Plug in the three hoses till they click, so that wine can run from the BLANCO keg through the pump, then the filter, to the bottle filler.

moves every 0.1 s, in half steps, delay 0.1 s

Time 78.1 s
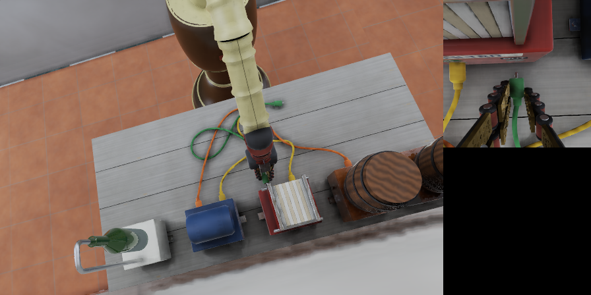C572 R502760302505598480403500476021e480619388

R506500482
R503498485
R503496485497500500500
R504498486
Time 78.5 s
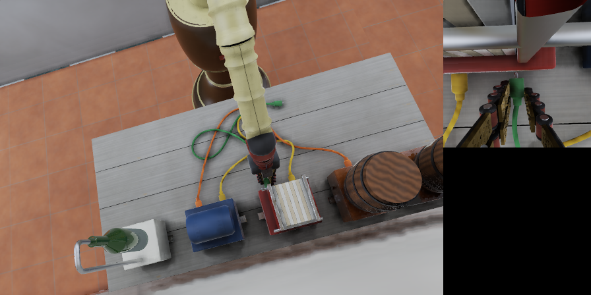C572 R503760298505598480403500476021e480621386

R504494483494500500500
R505494478
R507492474493500498500
hold
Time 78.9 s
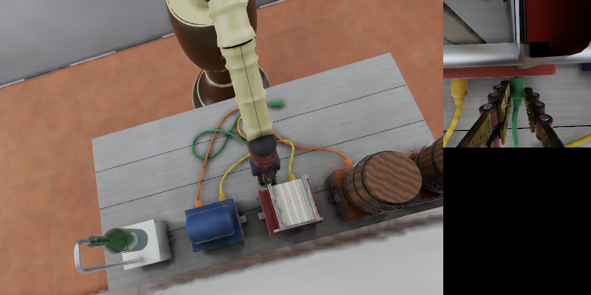C572 R504760297504598480403499476021e481622385

hold
R501494489496500498500
R500494494499500498500
R498496501500500500500
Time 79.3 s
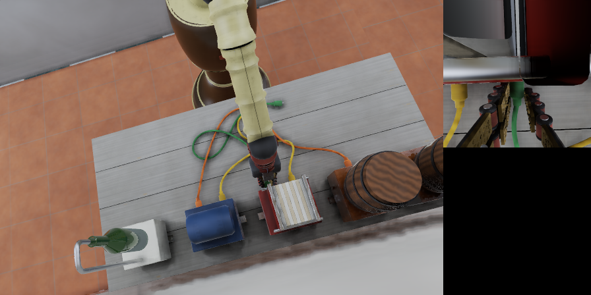C572 R504760296505598480403500476021e481623385

R498498507500500500500
R498500510500500500500
hold
hold
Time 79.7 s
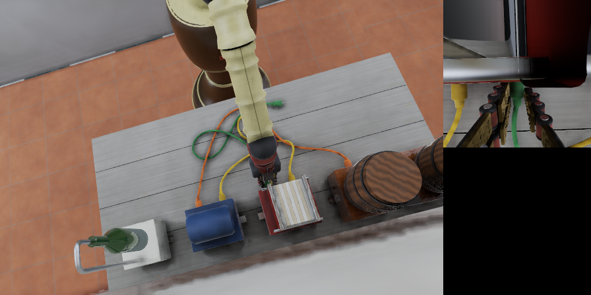C572 R504760296505598480403500476021e481622386

R500498503500500500500
hold
hold
hold
R498500501
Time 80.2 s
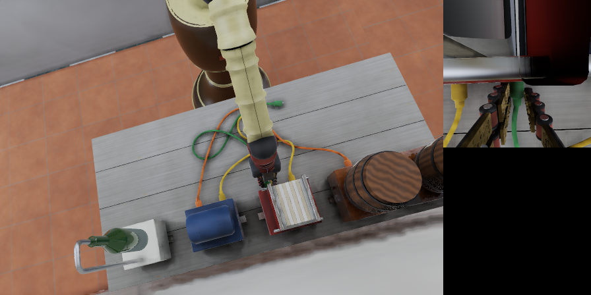C572 R504760296504598480403499476021e481622386

hold
hold
hold
R500500503500500500517
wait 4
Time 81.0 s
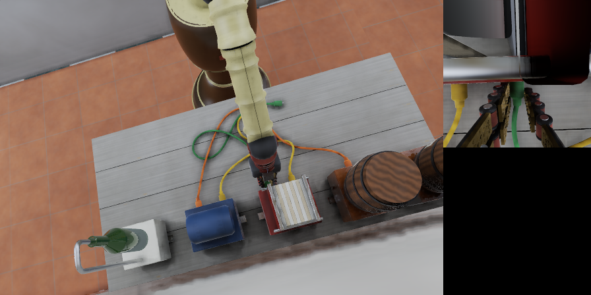C572 R504760296504598480403499476023e481622385

hold
hold
hold
R497494503
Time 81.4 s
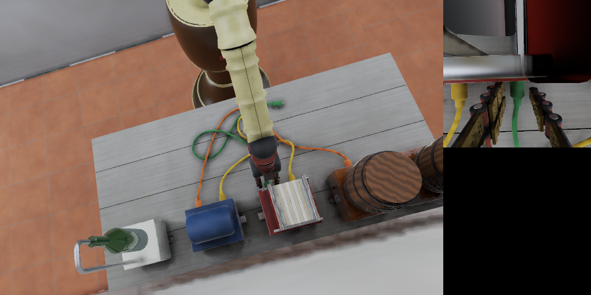C572 R504760296504598480403499476039e481622385

R495482512503500500500
R494466524
R496452542502498499500
R497450562500492500500
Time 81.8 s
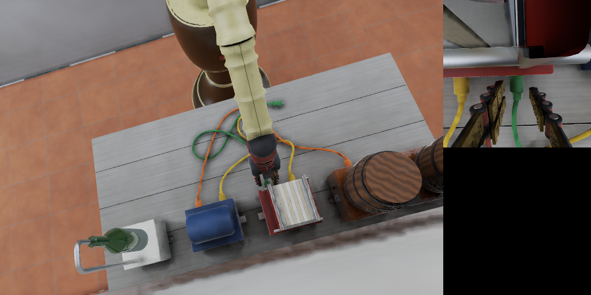C572 R503756299504598481403500476039e480616389

R500460581500478500500
R503474594500462500500
R507486601503452500500
R508492603503448500500
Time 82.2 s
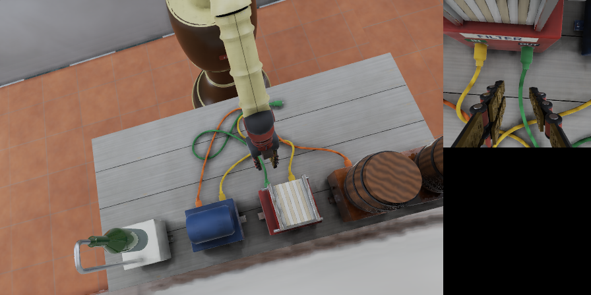C572 R504748316508598481409500458039e478604400

R508498603502448499500
R509500604502448499500
R509502604503446500500
R511502603503446500500
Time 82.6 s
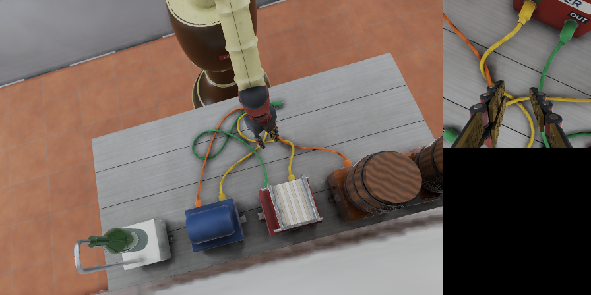C572 R506748337515598486431500428039e477597410

R511504603502446499500
R511506603502446499500
R511510603502446499500
R511516600503446500500
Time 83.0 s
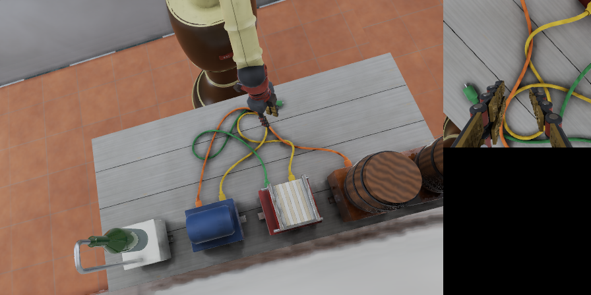C572 R509748358519598493463500407039e477594420

R513524596503450500500
R514532585502454499500
R510536559502468499500
R507534533502482499500
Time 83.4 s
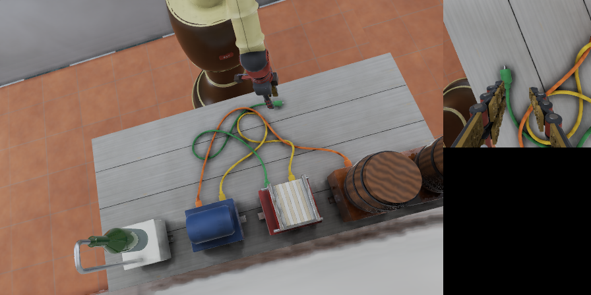C572 R512754377520598500497500400039e479596424

R503520513
hold
hold
hold
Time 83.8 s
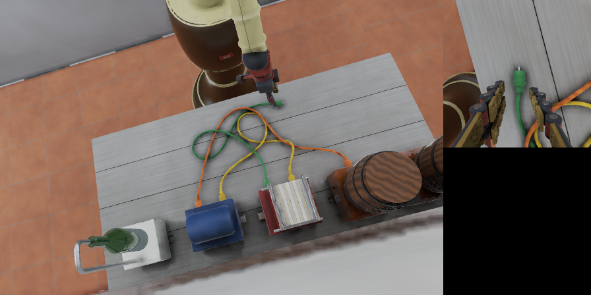C572 R513757379520598501501501400039e479598423

R500504500
R503520497499500498500
R509540495
R510548497
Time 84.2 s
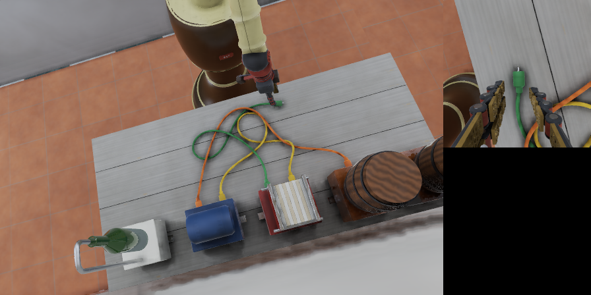C572 R514760379521598501501501400039e480601421

R510546499
R507536502
R504528502497500500500
R500516500
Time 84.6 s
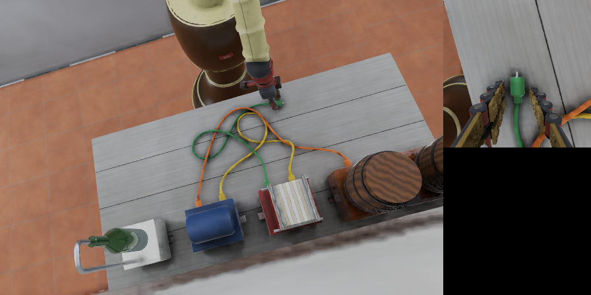C572 R516769378521598501501501400039e483607418

R498506501
hold
R498500501
R498500501500500500462
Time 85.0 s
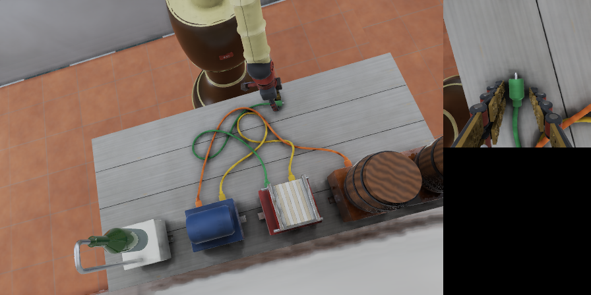C572 R516770378521598500501500400038e483608418

hold
hold
hold
hold
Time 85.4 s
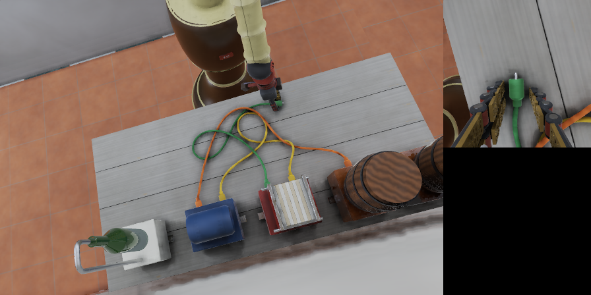C572 R516770378520598500501500400034e483608418

R498500501
hold
hold
hold
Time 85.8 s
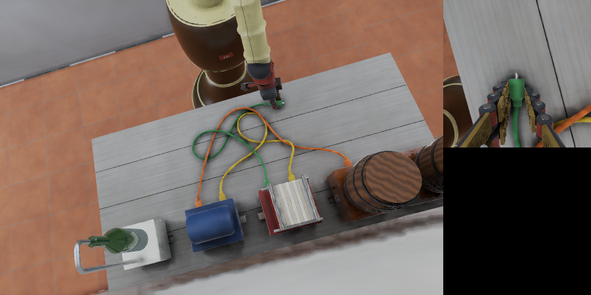C572 R516770378521598500501500400022e483608418

hold
R498496501
R498480501
R496458501499502498500
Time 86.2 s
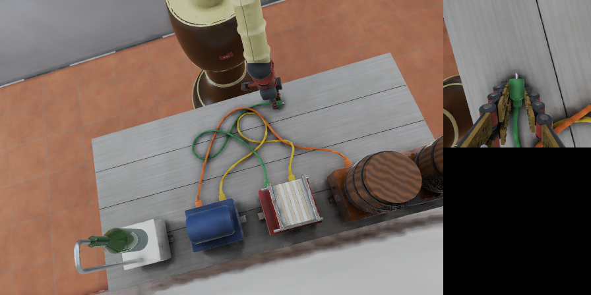C572 R516769378521598500501500400021e483607418

R482432491500510500500
R462416477500516500500
R430428457502522499500
R404454442503528500500
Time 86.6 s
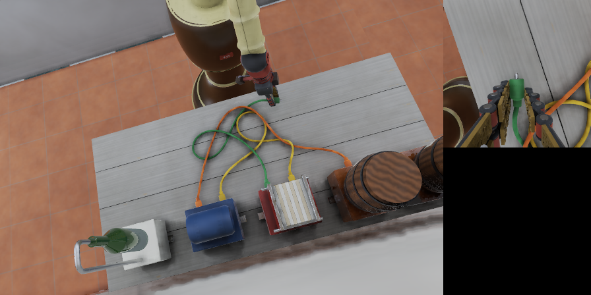C572 R509754374521598498491499400021e476596424

R387480431501530502500
R384496428500530503500
R383502429500530503500
R381504430500530503500
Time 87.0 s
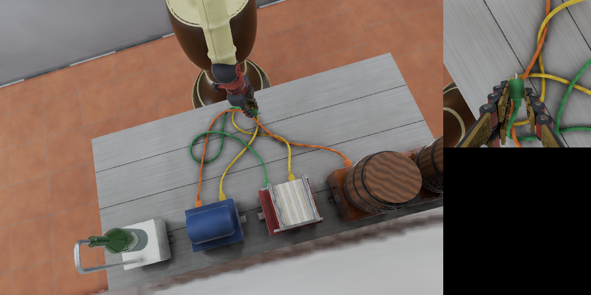C572 R486752360521598495471501404021e464596419

R381504427498530501500
R383506429498530501500
R383504429498530504500
R383504429498530504500
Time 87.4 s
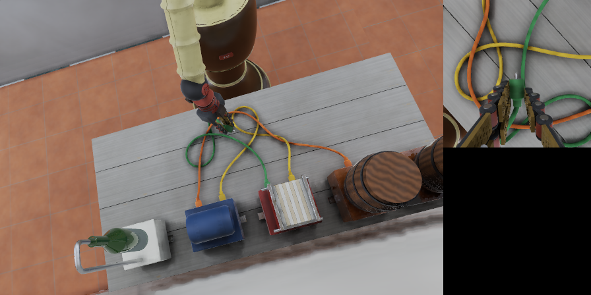C572 R462752345519598490451501413021e453599412

R383504429500530503500
R383504429498530501500
R383504429498530501500
R384504428498530501500
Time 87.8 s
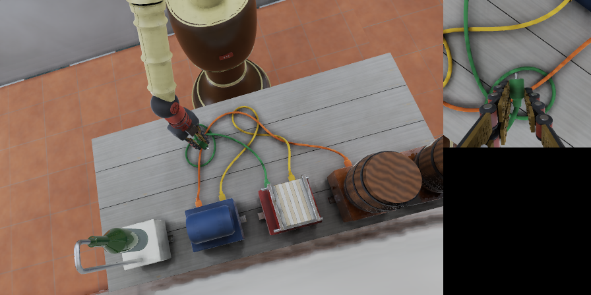C572 R438753330517598487434501425021e441605405

R385504429500530503500
R384502428500530503500
R385504429498530501500
R386504426497530503500
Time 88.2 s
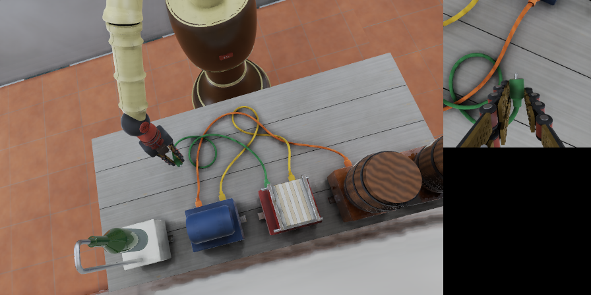C572 R415753315514598484420502440021e430613397

R392506421497530503500
R400508415498530501500
R410514406498530501500
R425518398498530504500
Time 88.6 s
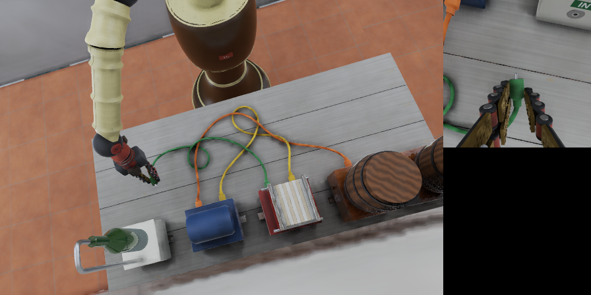C572 R393755298510598482409502458021e420626389

R452520396497528503500
R476522403497526503500
R495520423497518503500
R507514447497510503500
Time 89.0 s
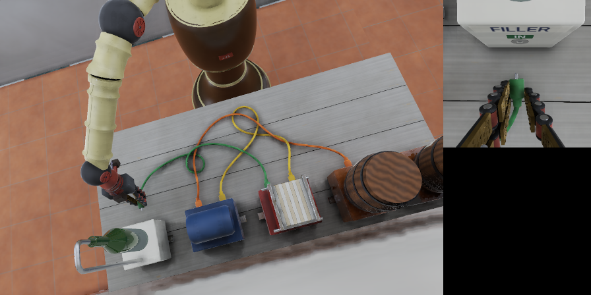C572 R386760278506598481403501475021e417645378

R508506475
R504500492
hold
hold
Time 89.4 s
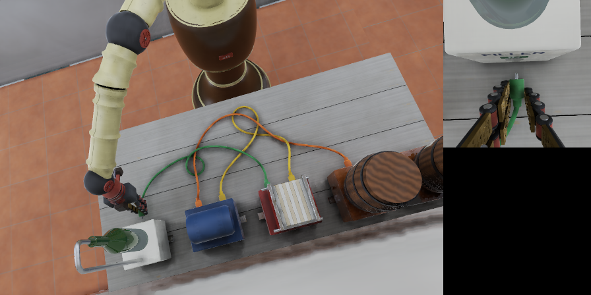C572 R387761275505598480403500476021e418648377

hold
hold
R504498502
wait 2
R503498503
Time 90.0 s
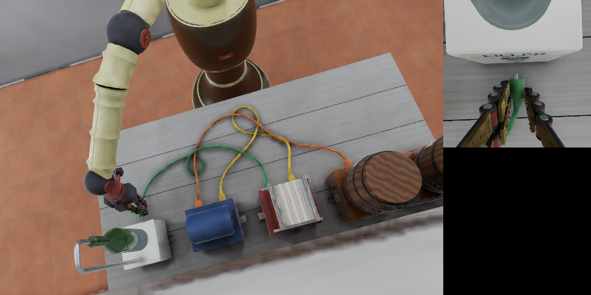C572 R387761275505598480403500476021e418648377

hold
R501498502
R505498493
R506496485500498500500
R507496481
R506498482
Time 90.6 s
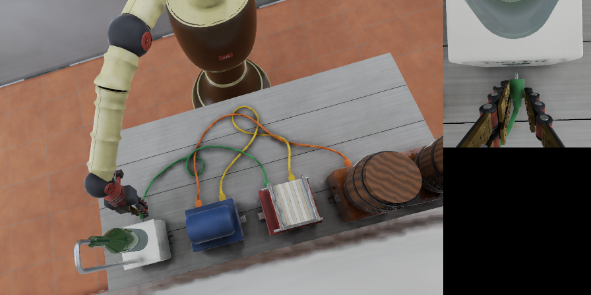C572 R388761272505598480403500475021e419651375

R506498485
R507496486
R506494485497500500500
R506492482494500500500
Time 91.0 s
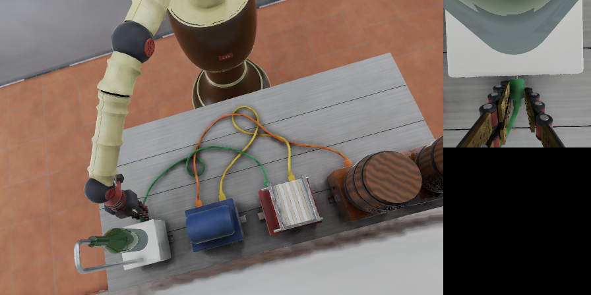C572 R388761269505598481403500476021e419655374

R506492479
R508492475
hold
hold
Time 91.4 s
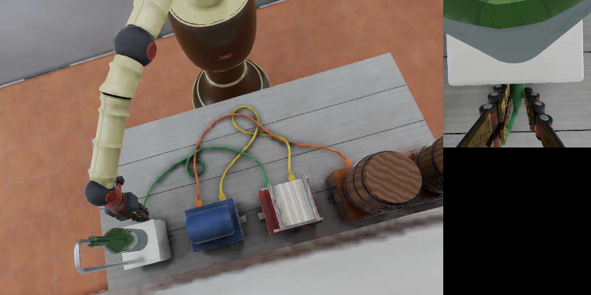C572 R389761268505598481403501476021e419658373

R504492489
R502494496496500501500
R500496503498500501500
R499498508500500500500
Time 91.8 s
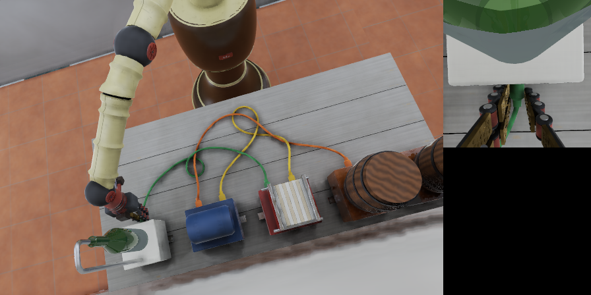C572 R389761268505598481403500475021e419657373

R501498510
hold
hold
R501496504500500500500
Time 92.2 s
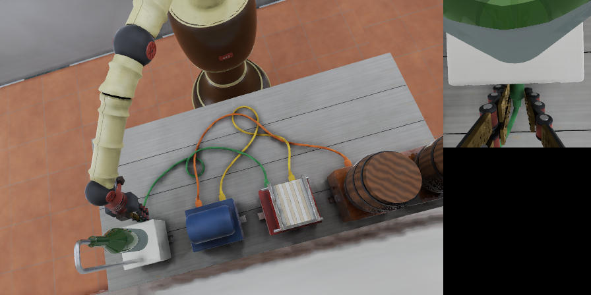C572 R389761268505598481403500476021e419656373

hold
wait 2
R501498504
hold
hold
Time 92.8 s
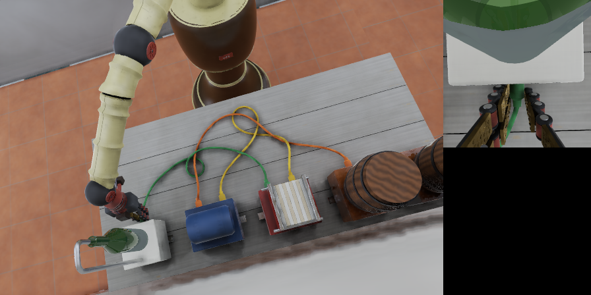C572 R389761268505598481403500476021e419656373

hold
R503498503
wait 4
R501498504500500500529
hold
hold
hold
R501498502
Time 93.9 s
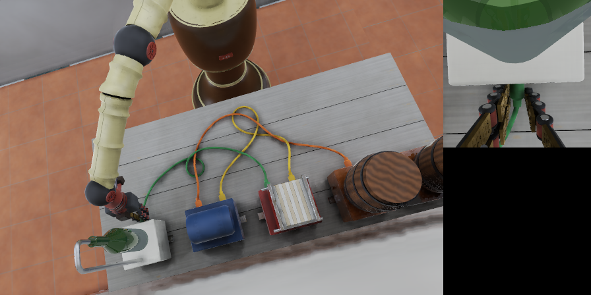C572 R389761268505598481403500476028e419656373

hold
hold
hold
hold
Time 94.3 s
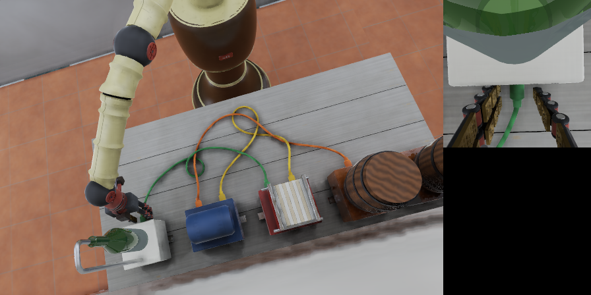C572 R389761268505598481403500476050e419657373

hold
R501492507
R497480515
R495462525501498502500
R493444532
